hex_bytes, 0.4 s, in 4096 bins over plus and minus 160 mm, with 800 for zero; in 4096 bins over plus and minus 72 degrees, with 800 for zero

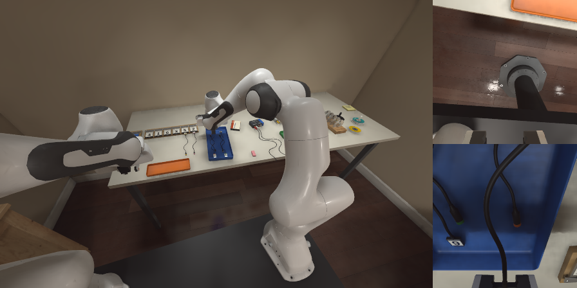R -29 643 863, -3 96 27, -99 0 -10, 17. L -350 516 398, 0 100 0, 93 0 36, 30. Camera 720, 0 68 73, 100 0 0

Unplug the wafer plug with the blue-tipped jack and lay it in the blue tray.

80181AAA6800800800FFA8008008008008008009FC
